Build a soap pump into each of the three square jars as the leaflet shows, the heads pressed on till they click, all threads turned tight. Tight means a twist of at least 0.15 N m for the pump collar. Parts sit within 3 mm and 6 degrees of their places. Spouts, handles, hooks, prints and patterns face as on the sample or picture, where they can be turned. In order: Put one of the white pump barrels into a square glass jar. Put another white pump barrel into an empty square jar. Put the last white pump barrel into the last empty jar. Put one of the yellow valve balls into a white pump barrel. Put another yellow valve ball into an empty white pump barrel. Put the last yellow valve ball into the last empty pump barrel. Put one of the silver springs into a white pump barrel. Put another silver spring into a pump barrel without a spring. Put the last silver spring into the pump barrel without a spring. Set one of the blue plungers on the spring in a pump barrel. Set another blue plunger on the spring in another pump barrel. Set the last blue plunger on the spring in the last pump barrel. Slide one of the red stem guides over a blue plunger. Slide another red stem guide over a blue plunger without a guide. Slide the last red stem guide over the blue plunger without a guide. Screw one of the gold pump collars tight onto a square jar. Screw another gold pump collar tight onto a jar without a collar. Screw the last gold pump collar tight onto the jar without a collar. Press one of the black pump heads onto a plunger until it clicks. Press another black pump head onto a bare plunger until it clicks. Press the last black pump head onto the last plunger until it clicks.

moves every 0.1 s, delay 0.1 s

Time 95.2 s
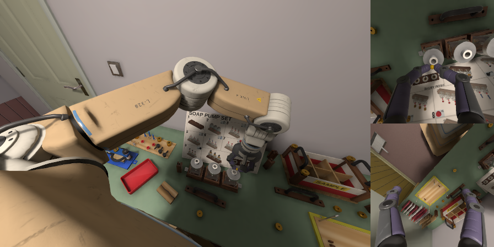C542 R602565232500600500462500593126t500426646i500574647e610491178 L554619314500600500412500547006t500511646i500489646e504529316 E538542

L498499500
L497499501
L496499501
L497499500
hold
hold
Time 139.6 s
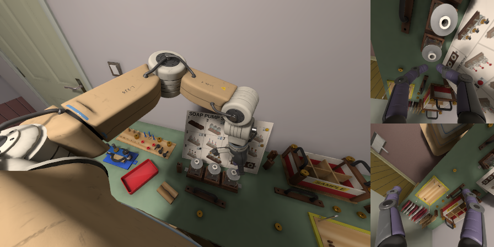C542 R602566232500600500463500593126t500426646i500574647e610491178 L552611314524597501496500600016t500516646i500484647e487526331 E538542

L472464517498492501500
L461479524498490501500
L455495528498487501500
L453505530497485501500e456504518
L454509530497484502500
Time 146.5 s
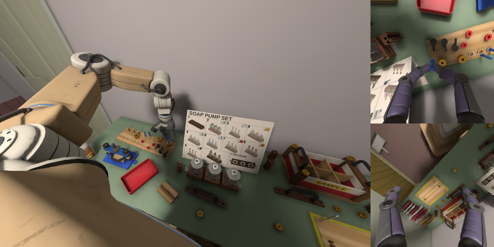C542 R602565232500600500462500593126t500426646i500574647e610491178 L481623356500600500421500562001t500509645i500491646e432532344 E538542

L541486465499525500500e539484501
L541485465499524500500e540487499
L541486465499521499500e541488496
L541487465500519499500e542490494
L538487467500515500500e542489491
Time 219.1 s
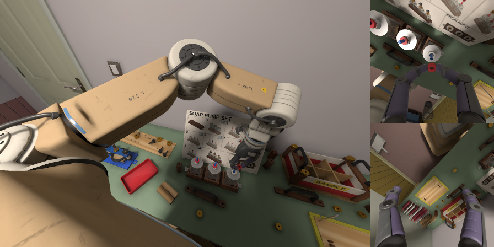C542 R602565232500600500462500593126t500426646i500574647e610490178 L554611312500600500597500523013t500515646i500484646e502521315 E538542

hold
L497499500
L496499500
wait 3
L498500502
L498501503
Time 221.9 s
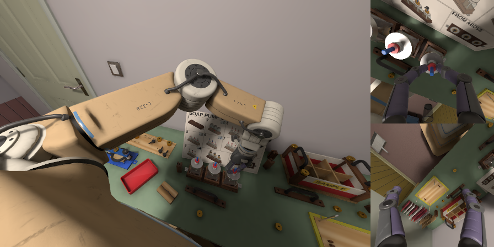C542 R602565232500600500462500593126t500426646i500574647e610490178 L553624314500600500597500523016t500516646i500483647e504530316 E538542

Lt500504500i500496500
hold
Lt500503500i500498500
hold
L498498499t500506500i500495500
L498492500t500507500i500494500
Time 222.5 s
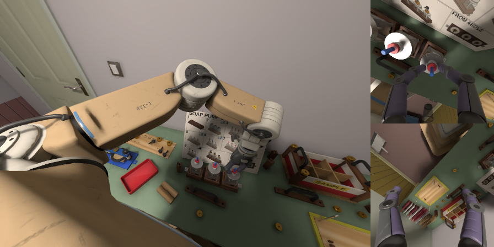C542 R602565232500600500462500593126t500426646i500574647e610490178 L553624314500600500597500523026t500522646i500479647e504530316 E538542

L498484500
L498471500
L496460501500499500500
L489454507500494500500
L480453513500488500500
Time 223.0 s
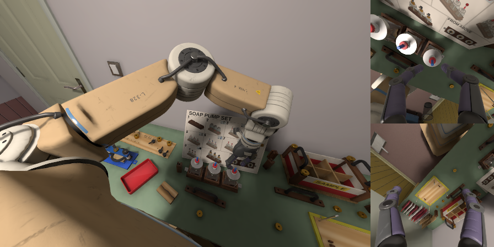C542 R602565232500600500462500593126t500426646i500574647e610490178 L553611315500600500597500525037t500527646i500474647e502523317 E538542

L468463522500482500500e471473519
L460477528500478501500e465478522
L454488532499474501500e461487526
L454495532499472500500e460496526
L453497533500468500500e459495522
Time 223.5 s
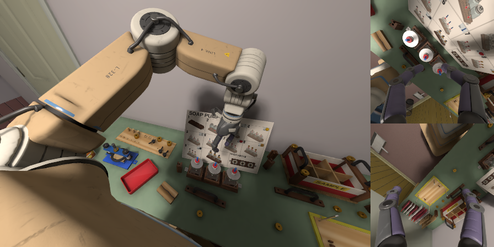C542 R602565232500600500462500593126t500426646i500574647e610491178 L535598328500600500581500558037t500527646i500474647e485511327 E538542

L453497532500466501500e460496518
L454497532500465501500e461500516
L453497532500464501500e460504515
L453497532500463500500e460504512
L454497533500462500500e462499507
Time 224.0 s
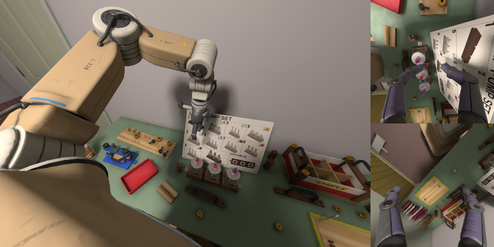C542 R602565232500600500462500593126t500426646i500574647e610491178 L511597345500600500532500595037t500527646i500474647e462510338 E538542

L453497533500461501500e465499504
L454497532500462501500e467503503
L454498532500463500500e469507503
L455502532501464500500
L459514529501465501500
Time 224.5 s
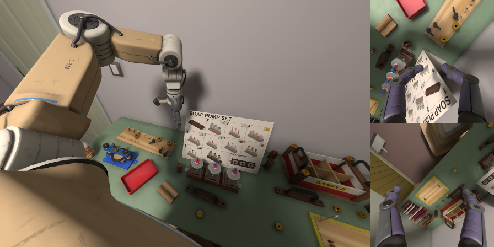C542 R602565232500600500462500593126t500426646i500574647e610491178 L488596362500600499464501593037t500527646i500474647e442511340 E538542

L466528523500467501500
L479541514500469501500
L491549506501472500500
L497555501501474500500
L499553499501478500500
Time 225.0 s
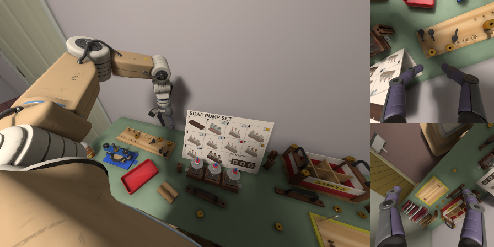C542 R602565232500600500462500593126t500426646i500574647e611491178 L476616371500600499419500559037t500527646i500474647e435523343 E538542

L500549498501483500500
L501545498501488499500
L501532499501494499500
L500520499
L500508499
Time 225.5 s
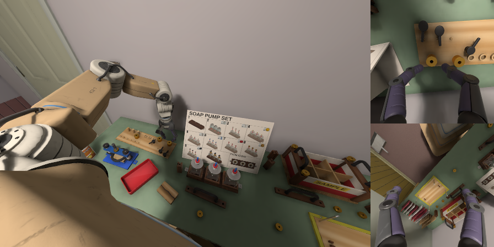C542 R602565232500600500462500593126t500426646i500574647e610491178 L476640371500600499408500539037t500527646i500474647e439539345 E538542

hold
hold
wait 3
L501498498
hold
hold
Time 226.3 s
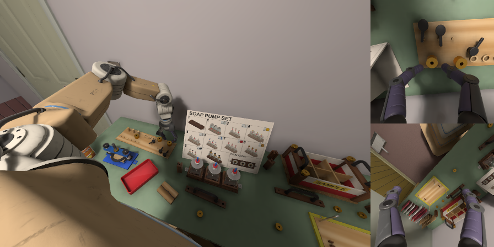C542 R602565232500600500462500593126t500426646i500574647e610491178 L476640371500600500408500539037t500527646i500474647e439539345 E538542

hold
L500502499
L500506499
L499512499
L499514499
L499512499
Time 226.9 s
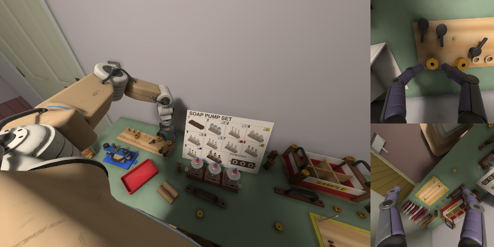C542 R602565232500600500462500593126t500426646i500574647e610491178 L476643371500600500408500539037t500527646i500474647e440541345 E538542

L500506499
L500502499
L500500499
hold
Lt500495500i500505500
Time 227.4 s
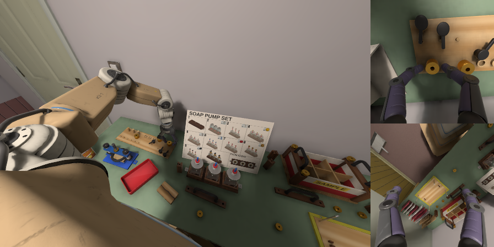C542 R602565232500600500462500593126t500426646i500574647e610491178 L476647371500600500408500539037t500527646i500474647e441544345 E538542

hold
Lt500495500i500505500
Lt500495500i500505500
Lt500495500i500505500
Lt500493498i500510497
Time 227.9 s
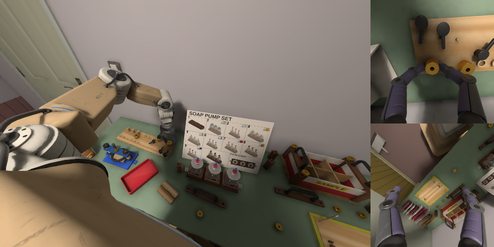C542 R602565232500600500462500593126t500426646i500574647e610491178 L476647371500600500408500539027t500522646i500478647e441544345 E538542

Lt500482492i500528487
Lt500471485i500542475
Lt500469483i500544472
Lt500469483i500545472
hold
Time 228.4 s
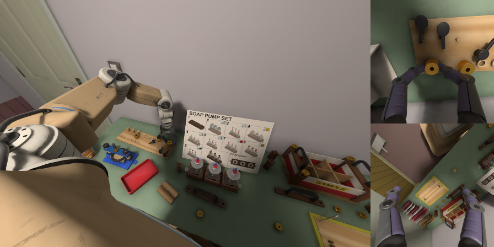C542 R602565232500600500462500593126t500426646i500574647e610491178 L476647371500600500408500539022t500519645i500480646e441544345 E538542

Lt500470484
hold
L499497499
L499492499
L500484499
L500470499e496481500
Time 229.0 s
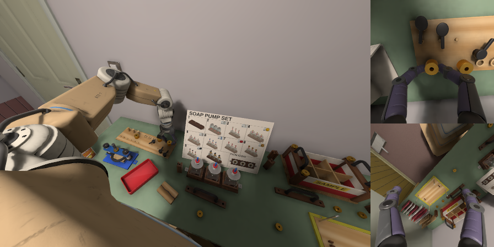C542 R602565232500600500462500593126t500426646i500574647e610491178 L476645371500600500408500539022t500519645i500480646e441543345 E538542

L500457499
L500448498500497500500
L503444496500494500500
L509447488499489500500
L518452479499485500500
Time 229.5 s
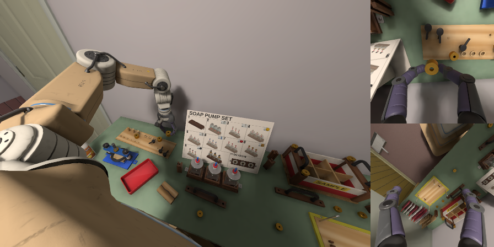C542 R602565232500600500462500593126t500426646i500574647e610490178 L478619369501600500405501531022t500519645i500480646e435528344 E538542

L528465469500481501500e516478498
L535478462500478501500e525480499
L537488458499476500500e529485499
L539493456499476500500e534488498
L538496457499478500500e537492497
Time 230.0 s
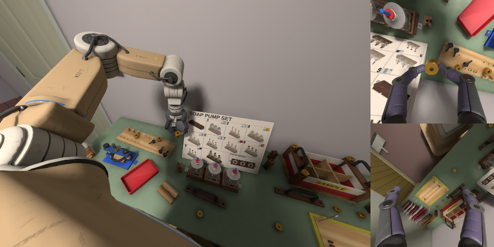C542 R602565232500600500462500593126t500426646i500574647e610491178 L493609353500600501400500497022t500519645i500480646e442521343 E538542

L538496457499479499500
L535498460499483499500
L531501464499487499500
L522504475500493500500
L511507486500497500500
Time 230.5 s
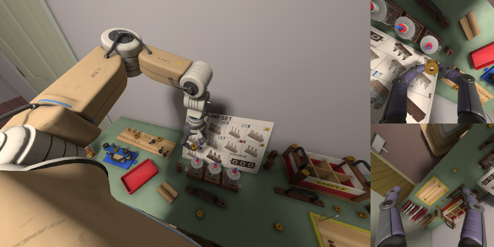C542 R602565232500600500462500593126t500426646i500574647e610490178 L511608333500600500405500467022t500519645i500480646e461519341 E538542

L504505494
L500501498499500499500
hold
hold
hold
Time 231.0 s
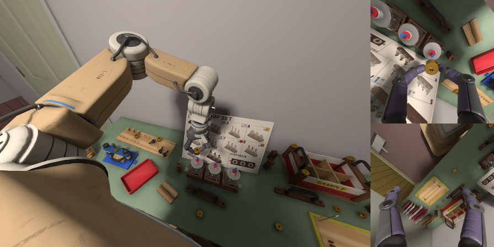C542 R602565232500600500462500593126t500426646i500574647e610490178 L513610331500600500406500466022t500519645i500480646e465520341 E538542

hold
L498499500
hold
L498500500
hold
L499499500
hold
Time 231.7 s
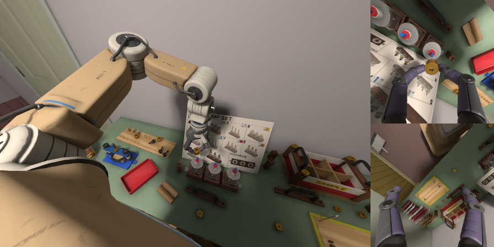C542 R602565232500600500462500593126t500426646i500574647e610490178 L513611331500600500406500466022t500519645i500480646e464521341 E538542

L499499498
L500500495
L501502491
L502503489
L502505491
L501508495
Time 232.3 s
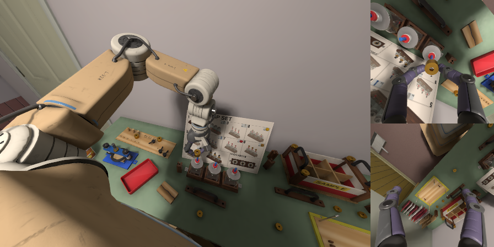C542 R602565232500600500462500593126t500426646i500574647e610490178 L513612328500600500406500466022t500519645i500480646e466521341 E538542

L499510498
L499511500e504506500
L499511500e504506500
L499510499e505506499
L499509499
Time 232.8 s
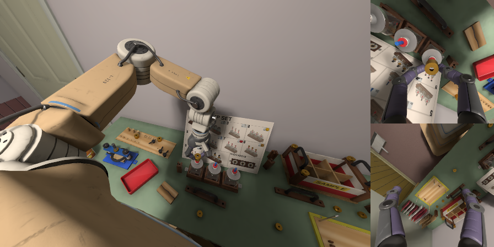C542 R602565232500600500462500593126t500426646i500574647e610491178 L514617327500600500406500466022t500519645i500480646e468524341 E538542

L499508500
L499508499
L499508498
L499505499
hold
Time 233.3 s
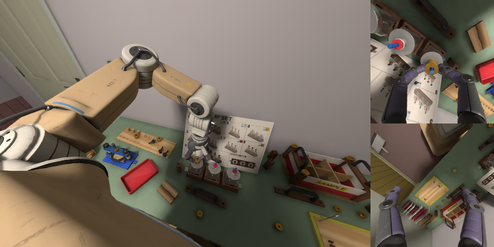C542 R602565232500600500462500593126t500426646i500574647e610490178 L514623327500600500406500466022t500519645i500480646e469528341 E538542

hold
L499499500501513500500
L499499500501527500500
L499500499500541500500
L498500499500550500500e502492498
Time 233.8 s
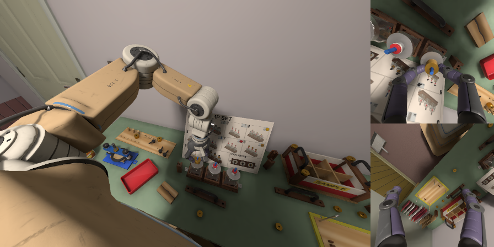C542 R602565232500600500462500593126t500426646i500574647e610490178 L514623327500600501401500484022t500519645i500480646e469527341 E538542

L499499499500554500500
L499500499500554500500
L499500500500555500500
L499500500500554500500e504492497
L499500499500555500500
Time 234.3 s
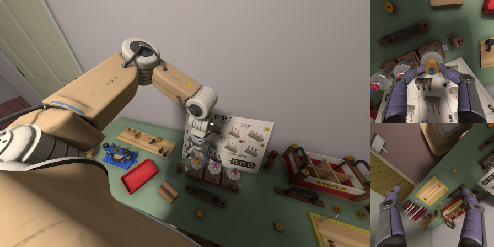C542 R602565232500600500462500593126t500426646i500574647e610490178 L514623327501600500428501570022t500519645i500480646e470524340 E538542

L498500499501555500500
L498500499501555500500
L499500499500555500500
L499500499500555500500e502500499
L498500499500555500500
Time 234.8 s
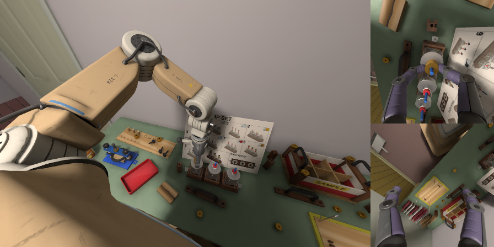C542 R602565232500600500462500593126t500426646i500574647e610491178 L514623327500600499529501596022t500519645i500480646e472520338 E538542

L498500499500554500500e500503501
L498500500500554500500
L498500500501555500500
L498500499501554500500e502502500
L499500499500555500500
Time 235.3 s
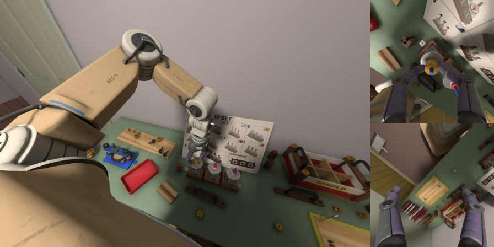C542 R602565232500600500462500593126t500426646i500574647e610491178 L514623327500600499592500539022t500519645i500480646e472520338 E538542

L499500500500555500500
L498500500500555499500e500502500
L498500500500555499500
L498500500500555500500e500504501
L498500500500555500500
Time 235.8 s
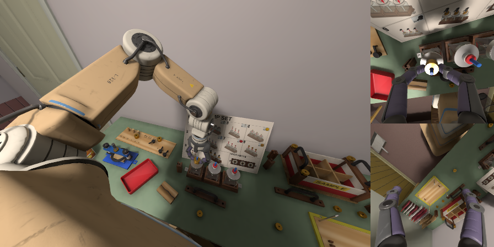C542 R602565232500600500462500593126t500426646i500574647e610491178 L514623327500600499584500446022t500519645i500480646e472520338 E538542

L499500500500556500500
L499500500500553500500
L498500500500546500500
L498500500500536500500t500477490i500537481
L498500500500520500500t500492497i500514495
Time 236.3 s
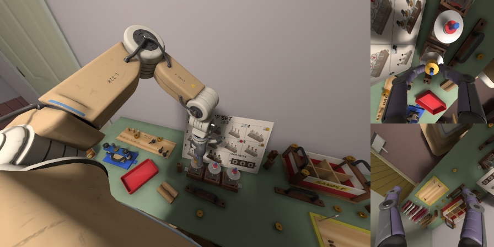C542 R602565232500600500462500593126t500426646i500574647e610490178 L514623327499600500506500400022t500519645i500480646e474518337 E538542

L499500500500508500500t500501500i500499500
Lt500503500i500497500
Lt500503500i500496500
hold
hold
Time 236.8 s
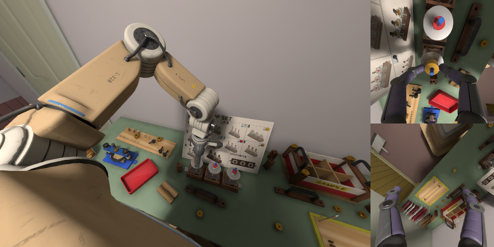C542 R602565232500600500462500593126t500426646i500574647e610490178 L514624327499600500487500401029t500522645i500477646e474517336 E538542

Lt500501500
L499498499500497499500t500502500
L499499500500486499500
L499499500500472500500
L499499500500458500500t500501500
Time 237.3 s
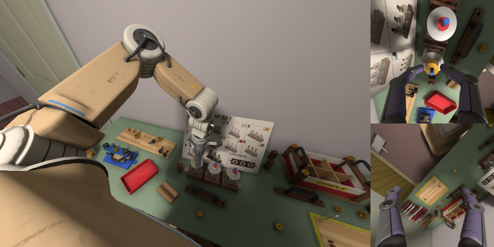C542 R602565232500600500462500593126t500426646i500574647e610490178 L514624327500600500500500400033t500525646i500475646e474518337 E538542

L499499499500448500500
L499499499500444500500
L499499500500441500500
L498499500500442500500
L498499499500443500500
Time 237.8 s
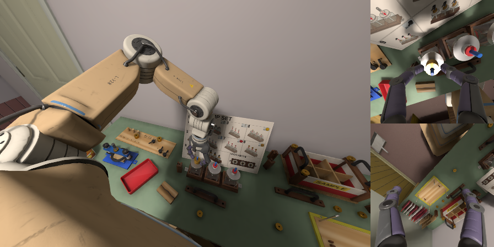C542 R602565232500600500462500593126t500426646i500574647e610490178 L514624327499600499587500451034t500526646i500475646e471523339 E538542

L499499499500443500500e497506503
L499499499500443500500
L500498500500441500500
L499499500500441500500
L499499499500443500500
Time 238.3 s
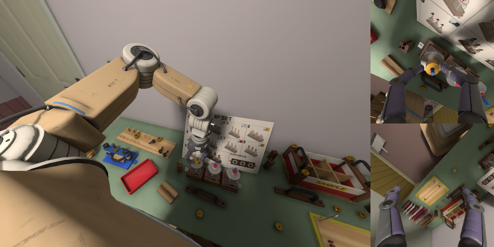C542 R602565232500600500462500593126t500426646i500574647e610491178 L514624327500600499591500541034t500526646i500475646e469527341 E538542

L499499499500442500500e498507502
L499499499500442500500
L499499499500442500500
L499499500500443500500e502499499
L499499500500442500500
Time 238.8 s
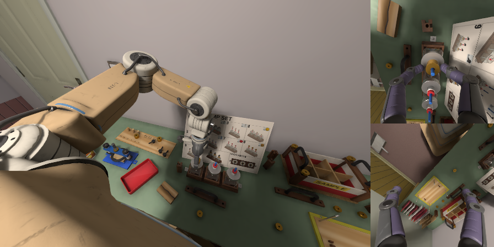C542 R602565232500600500462500593126t500426646i500574647e610490178 L514624327501600500502500600034t500526646i500475646e468531342 E538542

L499498499500441500500
L499499499499442500500e502498499
L499499500500442500500
L499499500500442500500
L498499499500442500500e500500500
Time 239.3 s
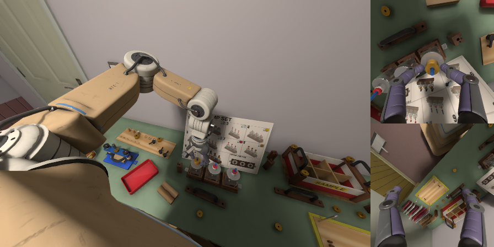C542 R602566232500600500463500593126t500426646i500574647e610491178 L514625327500600500420500560034t500526646i500475646e469531342 E538542

L499499500500442500500e501496500
L499498499500443500500
L500498499500444500500e502501500
L498500499500451500500e501497500
L499499500500461500500
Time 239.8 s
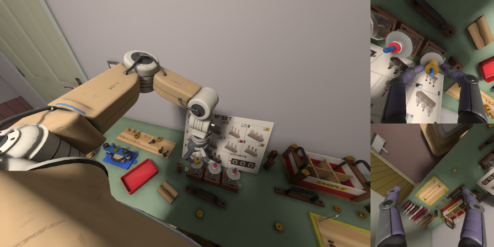C542 R602565232500600500462500593126t500426646i500574647e610490178 L514624327500600501410500457034t500526646i500475646e469530341 E538542

L499499499500478500500
hold
hold
hold
L499498500
L500497500t500496500i500504500
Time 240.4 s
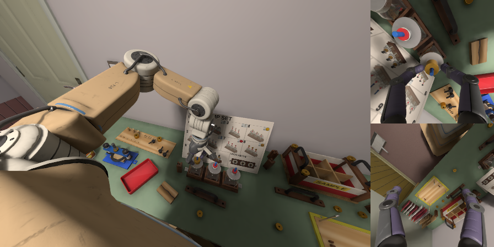C542 R602565232500600500462500593126t500426646i500574647e610490178 L514623327499600500420500440034t500526646i500475646e469530341 E538542

hold
Li500504500
Lt500501500i500504500
Li500501500
Lt500488496i500516494
Lt500476490i500533484
Lt500468484i500543473
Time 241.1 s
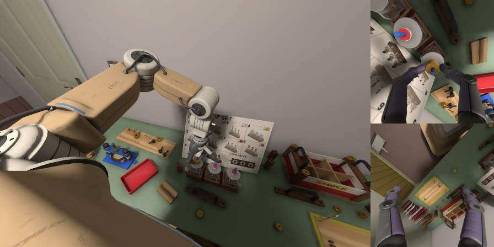C542 R602565232500600500462500593126t500426646i500574647e610490178 L514623327499600501420500440023t500521645i500481646e469530341 E538542

L499498499500502499500
L499498499500514499500i500543474
L499498500500528500500
L499498500500542501500e504492498
L499498500500552500500
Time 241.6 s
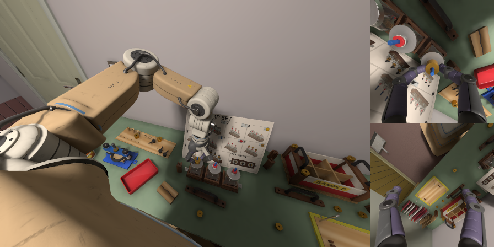C542 R602565232500600500462500593126t500426646i500574647e610490178 L514623327500600500404500472022t500520645i500481646e469529341 E538542

L499498500500557500500
L499498500500557501500e503491498
L499498500500559501500
L499499500500558501500
L499499500500557500500e505490496
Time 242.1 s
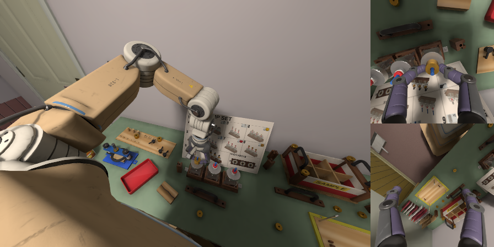C542 R602565232500600500462500593126t500426646i500574647e610491178 L514624327500600500420500560022t500520645i500481646e470526340 E538542

L498498500499558500500
L498498500500558501500
L499499499500559501500
L499499499500558500500
L499498500500558500500
